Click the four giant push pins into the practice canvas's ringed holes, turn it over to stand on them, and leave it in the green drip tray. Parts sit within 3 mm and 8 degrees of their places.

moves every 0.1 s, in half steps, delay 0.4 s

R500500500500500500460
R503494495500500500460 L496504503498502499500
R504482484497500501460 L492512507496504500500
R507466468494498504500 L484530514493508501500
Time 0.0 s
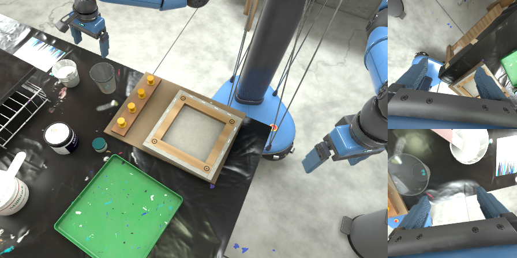C563 R422683415485599494411489544094e508639436 L579639300497600495402496480094e616609369

R513448448491496504500 L474546520488514501500
R519440436489496504460 L466558528485520499500
R522438426487496504473 L461566532482522500500
R525446419484496505500 L461570534482522500500
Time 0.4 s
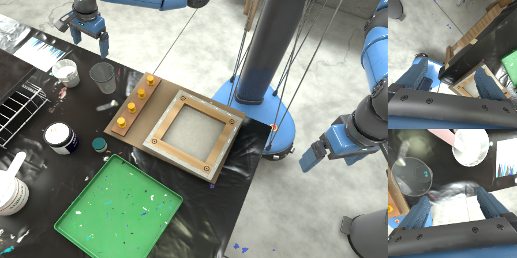C563 R423681412484598493411489544087e508639435 L578641301497600493402496482094e616610371

R531458412484496505500 L460570531482520500500
R537480409482496504500 L461566529484520501500
R541502409481496502500 L463560528484520501500
R545524415481496502500 L472548524487516500500
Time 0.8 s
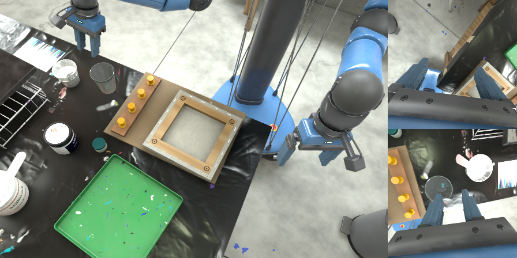C563 R427668397480597484410489543039e509639432 L570655308495598482400495498094e615619380

R546544422483496503500 L483530516493510501500
R545560433484496501500 L492516507497504501500
R544568439485496499500 L496504503
R540570446486498497500
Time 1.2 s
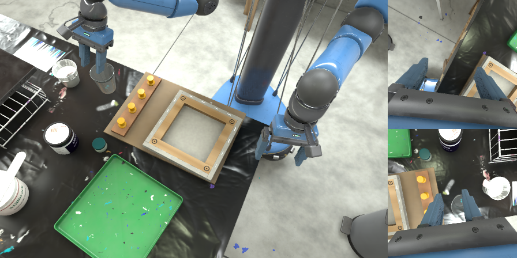C563 R435665377478593470409492541039e513640429 L562669314492595471401496514094e616627391

R538570452487498498500
R530558463489498499500 L500500500
R521538477
R511520488496500500500
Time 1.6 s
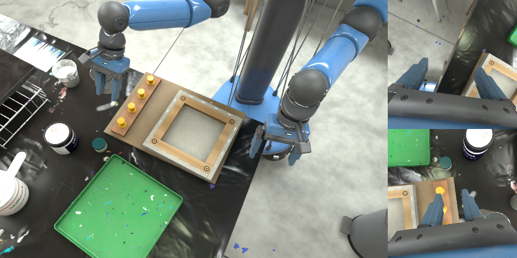C563 R446678362479589459408497539039e522643430 L560672316491595469402496517094e616629394

hold
hold
hold
hold
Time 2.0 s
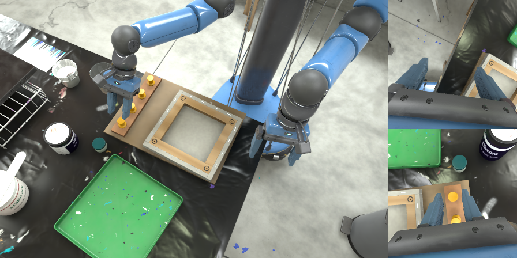C563 R451689355480586454408500539039e526644431 L560672316491595469402496517094e616629394

R500510500
R499522497
R498532495
R496540494
R496536494
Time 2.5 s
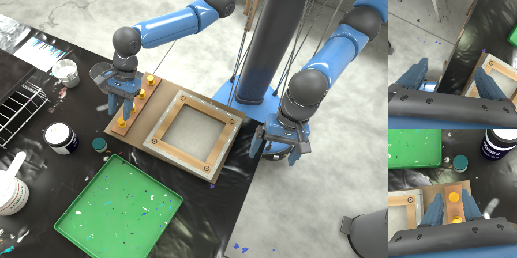C563 R451690355480586453408500539039e526644431 L560672316491595469402496517094e616629394

R497524496
R501512498
hold
hold
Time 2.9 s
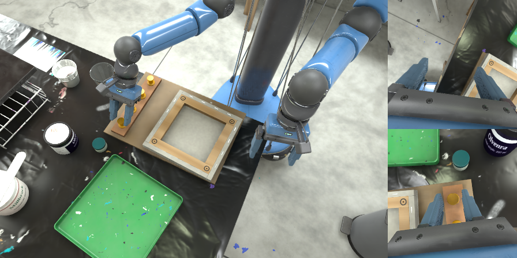C563 R451698353480586453408500539039e526643430 L560672316491595469402496517094e616629394

R500498500500500500461
hold
hold
hold
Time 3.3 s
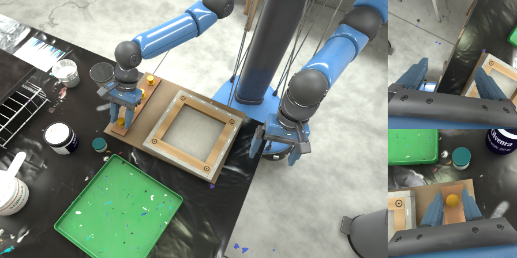C563 R451700353480586453408500539039e525643430 L560672316491595469402496517094e616629394

hold
hold
hold
hold
R499486502
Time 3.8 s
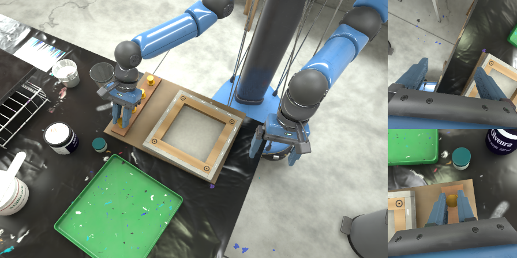C563 R451700353480586453408500539023e525643430 L560672316491595469402496517094e616629394

R502470501
R508458497500498500500
R518454491500496500500
R544464480500492500500
R572480469500486500500
R589492462500482500500
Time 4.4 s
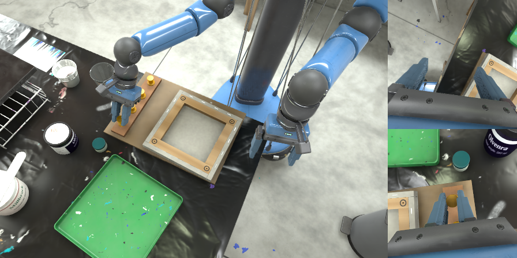C563 R451696353480586453408500539022e525643430 L560672316491595469402496517094e616629394

R595498458500480500500
R595500458500480500500
R595500458498480499500
R597500459499480497500
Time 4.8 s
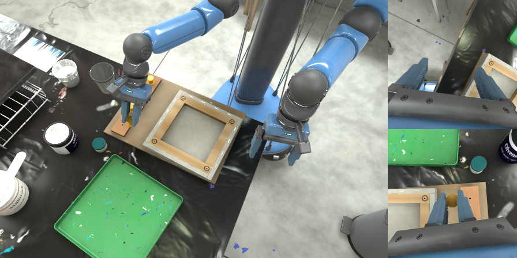C563 R463689348484586452405500531022e529644431 L560672316491595469402496517094e616629394

R598500457501480498500
R598500457500480500500
R595500458498480499500
R592500459498482499500
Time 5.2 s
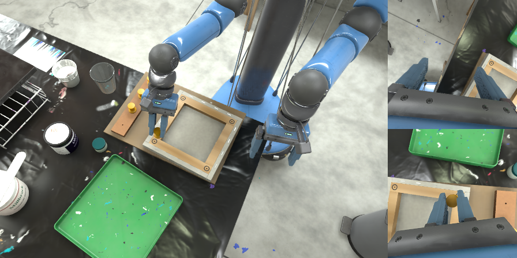C563 R484690338491586450401500516022e535645433 L560672316491595469402496517094e616629394

R586498463500482500500
R563498473500486500500
R538500483499492497500
R517500493
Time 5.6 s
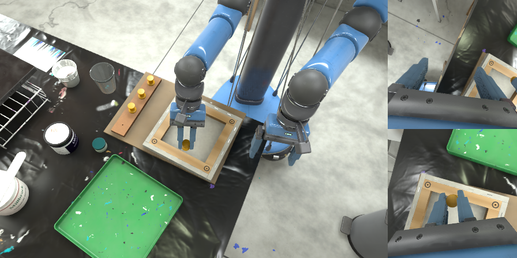C563 R506690329499586449400500501022e538645432 L560672316491595469402496517094e616629394

hold
hold
hold
hold
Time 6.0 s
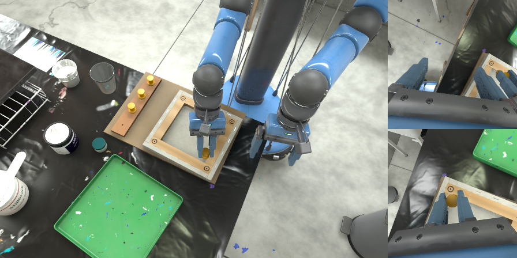C563 R518690324504586449400500493022e539645430 L560672316491595469402496517094e616629394

R503504490
R505510478
R506514470
R507516468
R505518478
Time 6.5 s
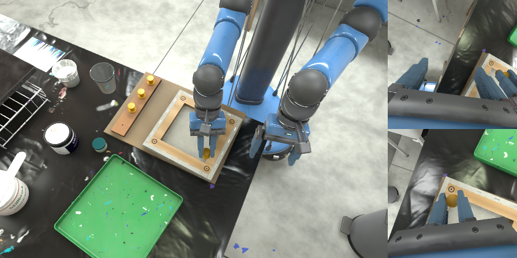C563 R518690324504586449400500493022e539645430 L560672316491595469402496517094e616629394

R502518492
R500516500
R501516503
R499518502
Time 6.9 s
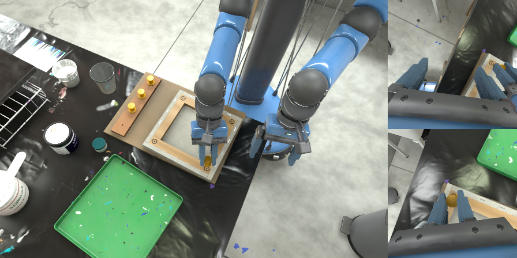C563 R520693318504586449400500493022e538644425 L560672316491595469402496517094e616629394

R502520501
R501524503502500501500
R499530502
R499536502
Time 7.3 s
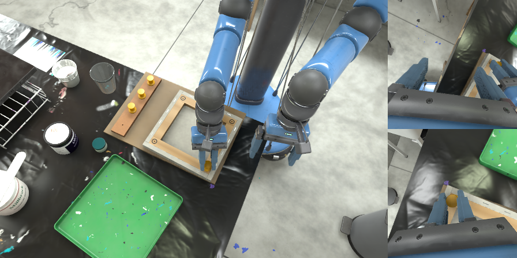C563 R520697316504586449400500493022e538644424 L560672316491595469402496517094e616629394

R499538502
hold
R499532502
hold
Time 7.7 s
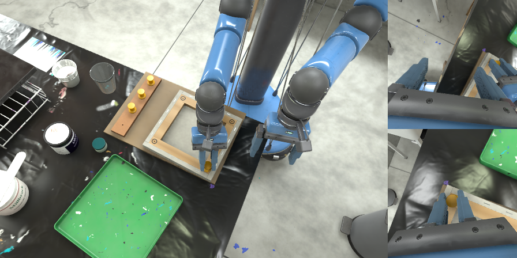C563 R520698316503585448400499493022e538644424 L560672316491594469402496517094e616629394

hold
R501516503
R501504503506500501517
R501500503
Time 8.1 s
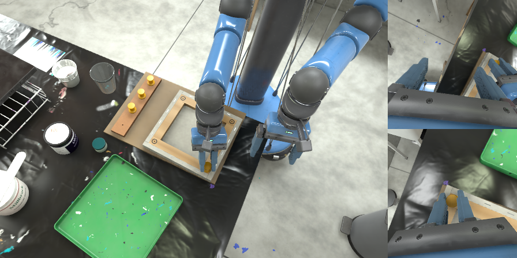C563 R520699316504585447400500493022e538644424 L560672316491594469402496517094e616629394

hold
hold
R501498503500500500500
hold
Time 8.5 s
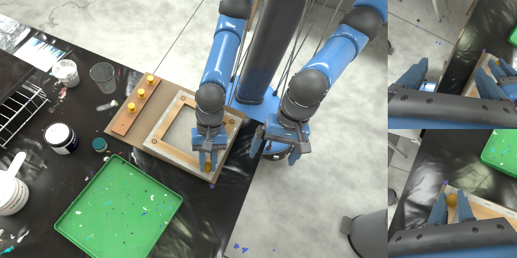C563 R520699316504586449400500493022e538644424 L560672315491595469402496517094e616629394

R498500499
hold
hold
hold
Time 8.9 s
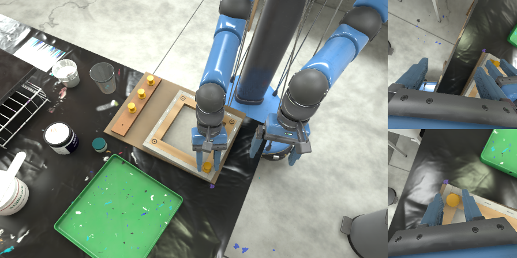C563 R520699317504586449400500493039e538644424 L560672316491595469402496517094e616629394

hold
hold
hold
R500484500
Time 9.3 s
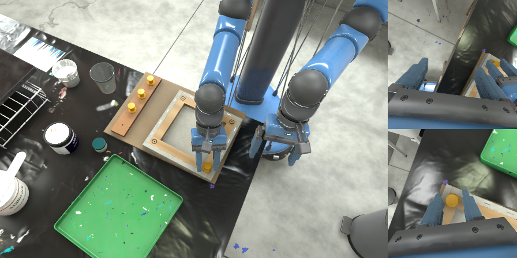C563 R520699316504586449400500493039e538644424 L560672315491595469402496517094e616629394

R499468502
R487452513500502500500
R469444527500506500500
R445464546500512500500
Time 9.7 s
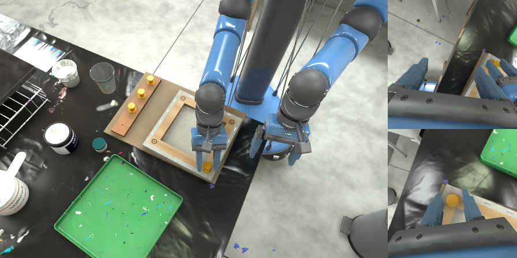C563 R520698317504586449400500493039e538644424 L560672316491595469402496517094e616629394

R426492563503516499500
R419504571503518499500
R417504572502520501500
R417504572502520501500
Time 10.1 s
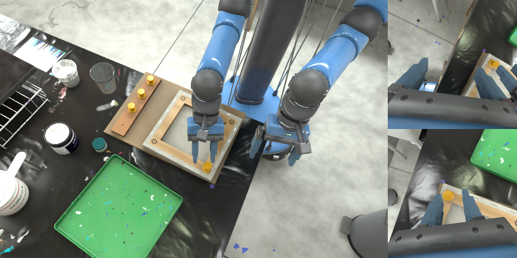C563 R515688321502586449400500496039e538644426 L560672316491595469402496517094e616629394

R417504570503518499500
R417504570503518499500
R417504570502518501500
R417504570504518502500
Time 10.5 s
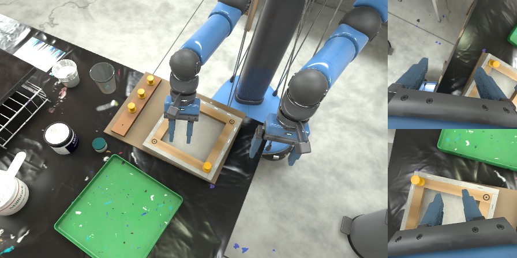C563 R497688336495587450401500510039e538646434 L560672316491595469402496517094e616629394

R419504571504518502500
R421504568502518501500
R426504563502516501500
R444502548502512501500
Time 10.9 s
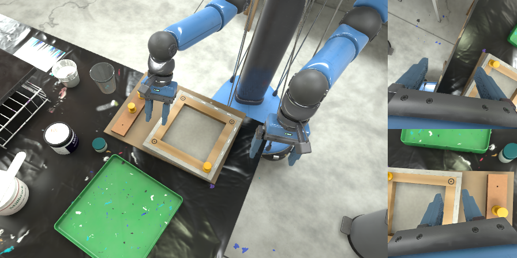C563 R478689352489587453403501524039e538646438 L560672316491595469402496517094e616629394

R465500529502508501500
R485500512502504501500
hold
hold
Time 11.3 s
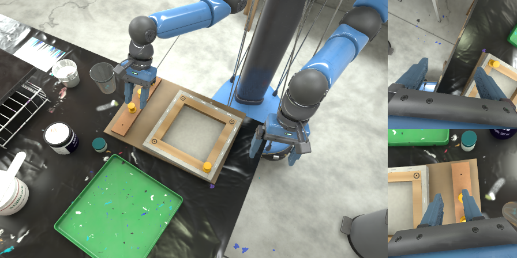C563 R461690367483588456407500536039e536646439 L560672316491595469402496517094e616629394

hold
hold
R498510499
R497522496
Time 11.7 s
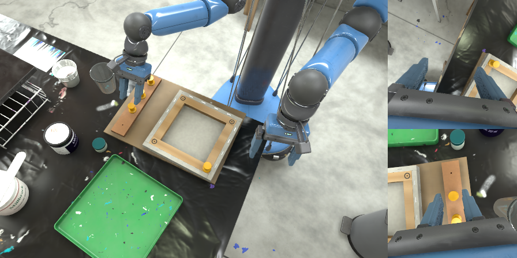C563 R458690369482588457408500538039e535646439 L560672316491595469402496517094e616629394

R498532495
R496540494
R496536494
R498524495
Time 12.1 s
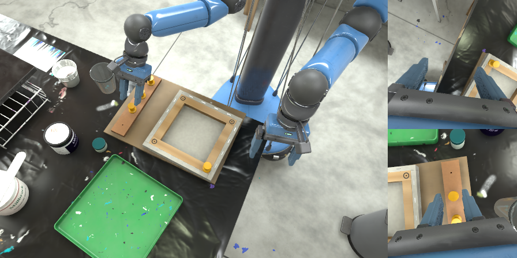C563 R458692369482588457408500538039e535646439 L560672316491595469402496517094e616629394

R499510497
R500502500
hold
R502500501500502500461
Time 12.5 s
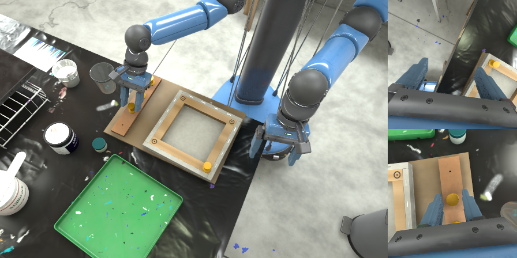C563 R457700368482588457408500538039e534646438 L560672316491595469402496517094e616629394

hold
R500498500
hold
hold
hold
